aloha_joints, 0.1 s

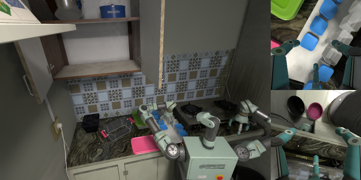R joints 138 77 -108 120 -120 141 81, 326 -401 1014, 0 0 -100, 0 100 0, 118, tips 0 -67 147, 58 34 146, -58 34 146. L joints 118 35 -104 110 -119 100 29, 523 171 971, 33 8 -94, 93 -23 30, 98, tips 0 57 146, 50 -29 147, -50 -29 147. Torso joints 245. Base. Camera -636 398 1864, 90 6 -43, 4 -100 -4
[2.052, 0.618, -1.821, 1.912, -2.077, 1.750, 0.507, 0.69, 0.000, 0.057, 0.146, 0.050, -0.029, 0.147, -0.050, -0.029, 0.147, 2.414, 1.337, -1.890, 2.091, -2.098, 2.457, 1.418, 0.83, 0.000, -0.067, 0.147, 0.058, 0.034, 0.146, -0.058, 0.034, 0.146, 0.245, 0.000, 0.000, 0.000]

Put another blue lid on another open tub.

[2.009, 0.652, -1.814, 1.843, -2.119, 1.753, 0.810, 0.70, 0.000, 0.057, 0.146, 0.049, -0.029, 0.147, -0.049, -0.029, 0.147, 2.414, 1.338, -1.890, 2.092, -2.098, 2.457, 1.417, 0.83, 0.000, -0.068, 0.146, 0.058, 0.033, 0.146, -0.058, 0.033, 0.146, 0.245, 0.000, 0.000, 0.000]
